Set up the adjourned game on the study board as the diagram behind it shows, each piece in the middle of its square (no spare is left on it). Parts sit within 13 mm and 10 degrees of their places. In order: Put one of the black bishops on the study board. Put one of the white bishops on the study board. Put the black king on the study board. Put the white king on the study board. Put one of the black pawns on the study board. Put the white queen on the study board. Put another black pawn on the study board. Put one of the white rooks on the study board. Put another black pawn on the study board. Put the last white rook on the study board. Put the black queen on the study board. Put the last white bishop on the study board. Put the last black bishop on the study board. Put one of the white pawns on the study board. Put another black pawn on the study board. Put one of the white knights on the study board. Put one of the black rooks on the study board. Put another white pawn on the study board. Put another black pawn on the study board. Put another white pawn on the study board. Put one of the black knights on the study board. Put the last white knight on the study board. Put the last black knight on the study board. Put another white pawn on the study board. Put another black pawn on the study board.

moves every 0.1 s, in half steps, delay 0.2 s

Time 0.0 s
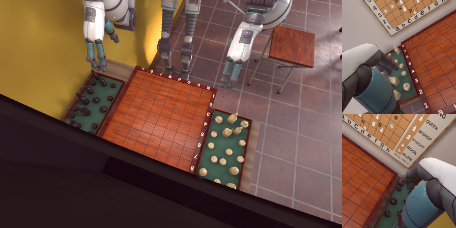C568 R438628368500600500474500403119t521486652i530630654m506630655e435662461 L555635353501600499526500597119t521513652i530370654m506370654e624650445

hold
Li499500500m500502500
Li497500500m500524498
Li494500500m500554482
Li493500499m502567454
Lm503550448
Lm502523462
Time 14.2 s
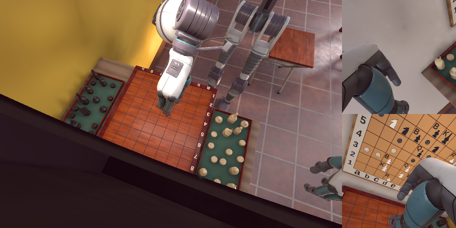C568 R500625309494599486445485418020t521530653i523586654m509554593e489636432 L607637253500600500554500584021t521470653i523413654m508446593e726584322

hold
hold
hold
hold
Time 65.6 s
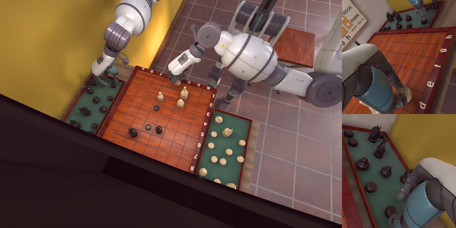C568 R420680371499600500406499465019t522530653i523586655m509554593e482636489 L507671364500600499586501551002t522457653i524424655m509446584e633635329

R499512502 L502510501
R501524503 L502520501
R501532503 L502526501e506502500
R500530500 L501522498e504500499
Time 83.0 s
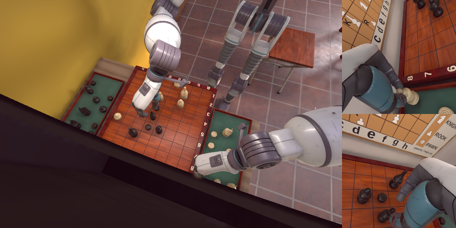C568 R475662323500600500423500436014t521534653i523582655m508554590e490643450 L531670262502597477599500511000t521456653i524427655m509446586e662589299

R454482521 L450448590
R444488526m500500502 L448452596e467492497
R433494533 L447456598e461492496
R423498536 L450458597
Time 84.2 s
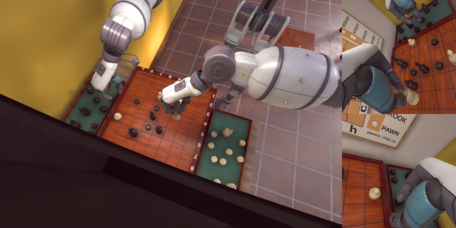C568 R428661344500600500424501435014t521534653i523582655m509554593e475631470 L500646320502597477599500510000t521456653i524427655m509445584e636588300

R407516545 L450498597
R408516543 L448504596
R410516542 L448516596e422520533
R415514539 L448526596e422522538
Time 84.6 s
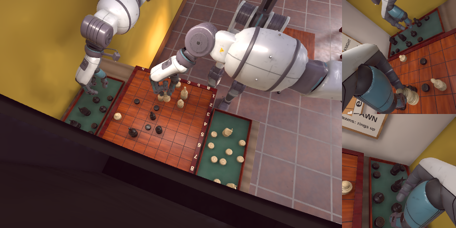C568 R410665353500600501424501435014t521534653i523582655m509554593e472626476 L489646339502597477599500510000t521456653i524427655m509445584e621591305

R427514535 L450538595e427530543
R438512530 L455548588e434538546
R451512523 L467558567e453538540
R462512518 L478560543
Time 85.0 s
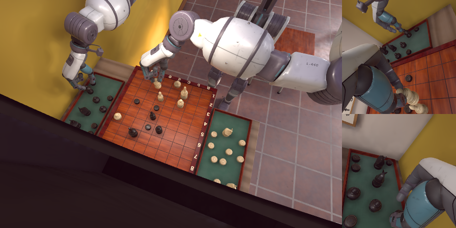C568 R397667359500600500424501435014t521534653i523582655m509554593e469623478 L480653356503597477599500510000t521456653i524427655m509445584e605597314

R475510510 L491558520
R485506505 L497548508
L501528498
R497500501
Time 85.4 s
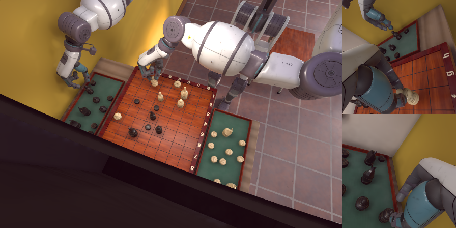C568 R391669362500600500424500435014t521534653i523582655m509554593e469622478 L477664361503597477599500510000t521456653i524427655m509445584e602604319

L500500500500502500500
hold
hold
R502514501 L496510499
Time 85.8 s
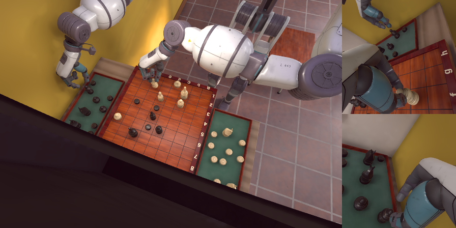C568 R390669362500600500424500436014t521534653i523582655m509554593e469622478 L477666361502597477600500509000t521456653i524427655m509445584e602604319

R502528501 L494520498
R502540501 L494526500
R500536500 L496522501
R500528500 L498514499
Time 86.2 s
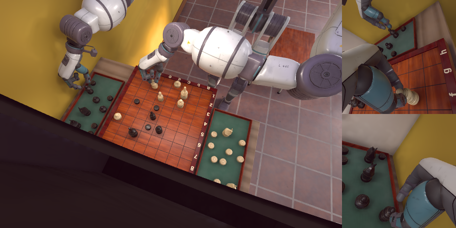C568 R391674362500600500424500435014t521534653i523582655m509554593e470624477 L477669361502597477600500509000t521456653i524427655m509445584e602606320

R502518501 L500510500
hold
R500502500
hold
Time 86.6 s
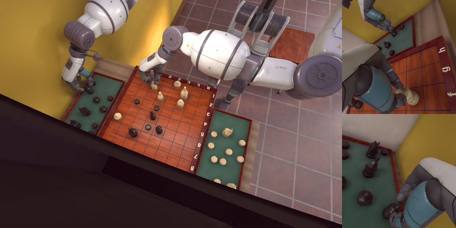C568 R391678362500600500424500435014t521534653i523582655m509554593e471625477 L476671361502597477600500509000t521456653i524427655m509445584e602607321

hold
hold
R500500500500498500500t500503500i500497500 L500502500500498500500t501497500i500503499e499496497
R500498500500496500500t500505500i500496500 L500502500500496500500t500499500i500501500
Ri500496500 L500500500t500501500i500499500
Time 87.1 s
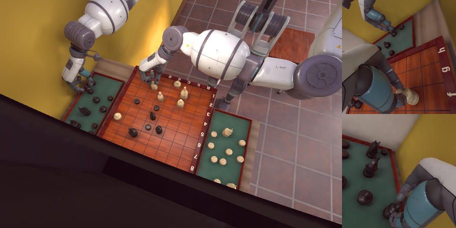C568 R391678362500600500424500435014t521534653i523582655m509554593e471625477 L476671361502597477600500509000t521456653i524427655m509445584e602607321

R498500499t500504500i501495500
Rt500504500i501496500 Lt500501500i500498500
Rt500504500i501495500 Lt500501500
Rt500504500i500496500 Lt500505500i499494500m500500501
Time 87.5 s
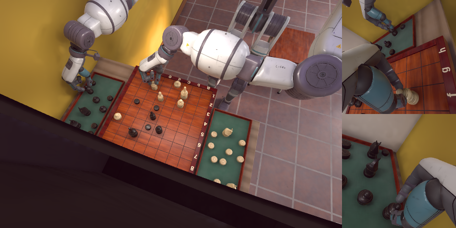C568 R391678362500600500425500434006t521539653i524577655m509554593e470625477 L476671361503597477599500511002t521458653i524426656m509445584e601607321

Rt500504500i500496500 Lt501509499i499492499m500501504
Rt500500499i500499500 L500494500t501511499i499490499m500501506
Rt500503499i500496499m500500498 L500488500t500508500m500500506
Rt501504498i501496498m500499496 L501480498m500500504
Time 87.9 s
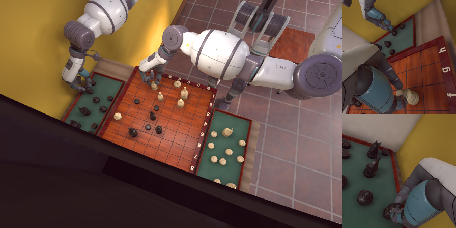C568 R391678362500600500425500434001t521542653i524573655m509554593e470625477 L476671361503597477599500511013t521466653i523419655m509446587e601607321

Ri501496499 L503474497m500500503
Rt500505499m500500496 L510470491m500500502
R502498501m500500496 L518468485502500501500
R505488498i500496499m500500496 L529472474
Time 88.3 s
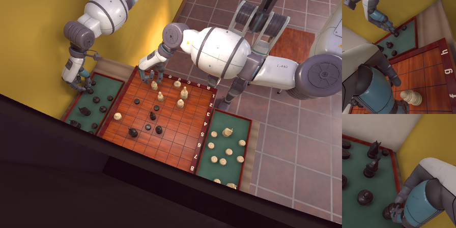C568 R391678362500600500425500434000t522542652i524573655m509553589e470625477 L477667361502597477599500511020t521470653i523414655m509446592e602605319

R510476491m500500497 L536474466504498501500e541482470
R517458483 L546480455504496499500e553480466
R528450476m500501498 L555482448504496499500e564482464
R540448468 L566488437504496499500e580488463
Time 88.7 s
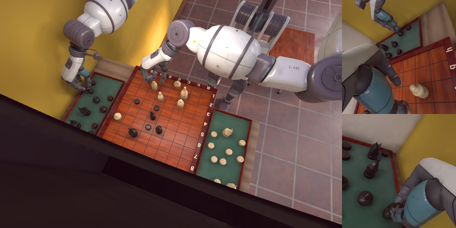C568 R392673361500600500425500434000t521543653i524573655m509554585e470624477 L484660354502598479599501512020t521470653i523414655m509446592e610601314

R551448459 L572490431506496500500e590488463
R562446448 L576492426506496500500e596486465
R569444440 L578494426506496500500e599486468
R577450435 L579500424506496500500e600486473
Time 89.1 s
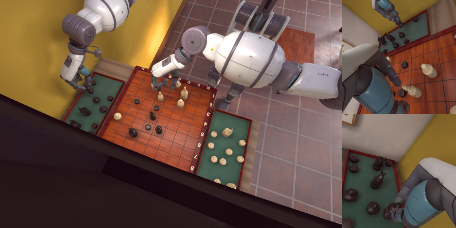C568 R402663353500600500425500434001t521543653i524573655m509555583e470624474 L498658341502598482599501515020t521470653i523414655m509446592e627599306

R583452430 L578502426506496500500e599484479
R583452430 L579500424506496500500e600482483
R584454428 L578502426506496500500e598480487
R585462431 L578506426506496500500e597482491
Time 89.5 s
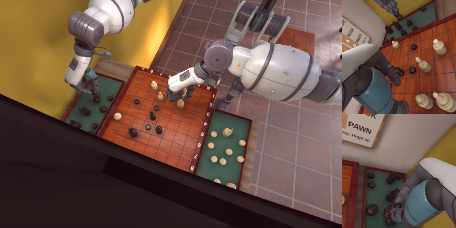C568 R416654341500600500425500434001t521543653i524573655m509555583e471625464 L512658328502599486599501517020t521470653i523414655m509446592e648596302

R584462428 L578508426506496502500e593480496
R581464430 L577508424506496502500e592478500
R584472428 L579514424506494500500e589480503
R585480431 L578516426506494500500e585482508
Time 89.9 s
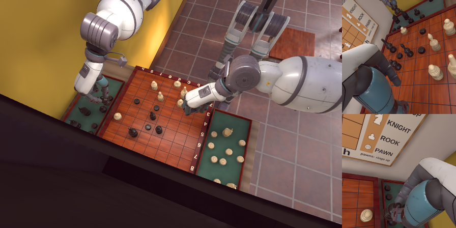C568 R435645325500600500425500434001t521543653i524573655m509555583e474627450 L530659312501600490598501520020t521470653i523414655m509446592e667592301

R583486430 L578518426506496502500e582480509
R578492433500502500500 L576520426506496502500
R574506438 L575526429506496502500
R567518446 L568530436506496502500
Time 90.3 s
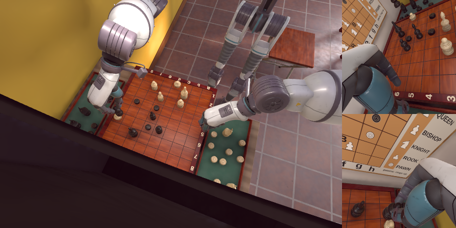C568 R451642311500600500424500435001t521543653i524573655m509555583e479628436 L545663297500600494597501523020t521470653i523414655m509446592e683588302

R556530452 L562532442504496501500
R545548463 L552540451504498499500
R534562472e524518487 L542544460504498499500e523498506
R522570480e520520499 L530542471502498501500e513500505
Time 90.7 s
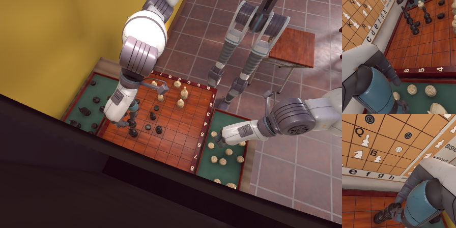C568 R462646302500600500424500435001t521543653i524573655m509555583e486631427 L557668286499600497597502526020t521470653i523414655m509446592e694587305

R513574488e519520507 L521538478
R507570494 L512536490
R503556499 L507528494500500500500
R500534500 L503516499
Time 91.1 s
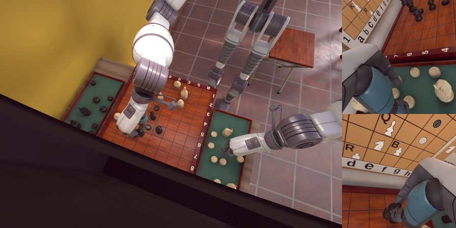C568 R467662298500600501424500435000t521543653i524573655m509555583e490635427 L563678280499600499596501526020t521470653i523414655m509446592e695588306

R499514502 L500506500
hold
hold
hold
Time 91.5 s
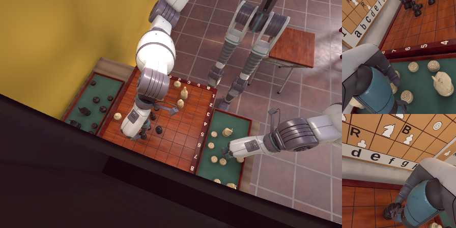C568 R467666298500600500424500435000t521543653i524573655m509555583e491636428 L563679280499600499596502526020t521470653i523414655m509446592e695588306

R502510501 L502512501
R503520499 L502524501
R504526499 L502532501
R501520498 L498528499
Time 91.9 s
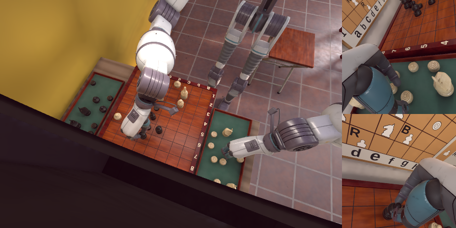C568 R467667298500600500424500435000t521543653i524573655m509555583e491637429 L564681280499600499596501526020t521470653i523414655m509446592e695589306

R500514500 L498520499
R499512502 L500516500
hold
Lt500499500
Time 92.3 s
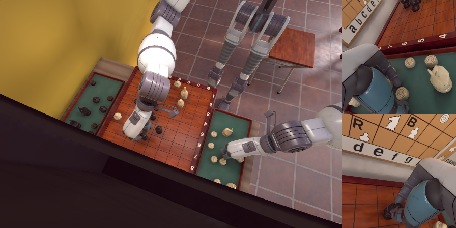C568 R467672298500600500424500435000t521543653i524573655m509555583e492638429 L564686280499600499596501526020t521471653i523414655m509446592e694592307

hold
hold
Rt500502499i500498499 Lt500496500i500503500
R501500498500498500500t500499500i500499500 L500506500500502500500t500494500i500504500
Ri500501500
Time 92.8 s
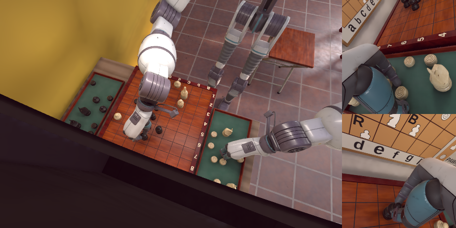C568 R467672298500600500424500435001t521543653i524573655m509555583e492638429 L564686280499600499596501526019t521470653i523415655m509446592e694592307

Ri500501500 Lt500494499i500504500
R498500499t500499500i500502500 Lt500493499i500504500
Li500504500
Rt500495500i499505500m500500501 Lt500498500i500505500
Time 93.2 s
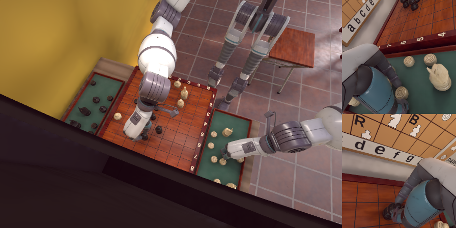C568 R467672298500600500425500434002t521542653i524574655m509555583e492638429 L564686280500600499597501526014t521467654i523419655m509446592e693591307

Rt501491500i499509500m500500503 Lt500497499i500502499
R500494500t500489500i498510500m500501504 Li500502499m500500497
R500486500t500493500m500502505 Lt501494499i501504499m500500496
R499476497m500501504
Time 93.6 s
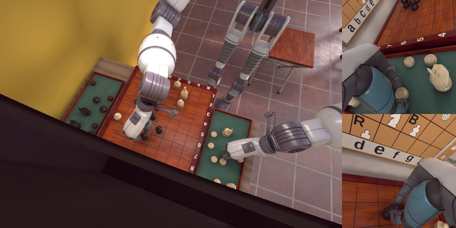C568 R467672298500600500425500434012t521535653i523580655m509555585e492638429 L564686280499600499597501526013t521466653i523421655m509446592e693591307

R499468497 L500504500m500500496
R500462500m500500502 L500498500
R497458503m500500502 L499492502
R491456507 L493478506
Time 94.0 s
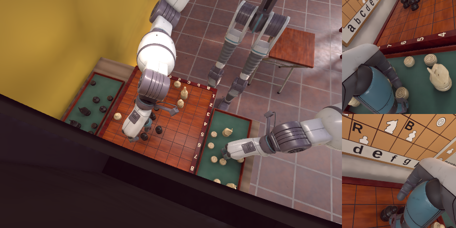C568 R467666298500600500425500434020t521530653i522586655m509556590e491637429 L564686280499600499597501526012t521465653i524421655m509446587e693591307

R484456515m500499501e478482509 L483466513
R476464525500498500500m500499501 L466460524
R468474535m500499501 L450460537
R456482544501496498500m500499501 L433460550e456502486
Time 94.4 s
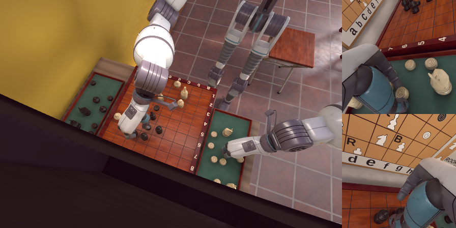C568 R464657301500600500425500434020t521530653i522586655m509555592e487633430 L561680282499600499597501526012t521465653i524421655m509446586e693590306

R449490552 L420460556e442506483
R437498560500496500500 L409460563e431510485
R433506567500496500500 L408462566e424516487
R430508570500496500500 L406458566e419512489
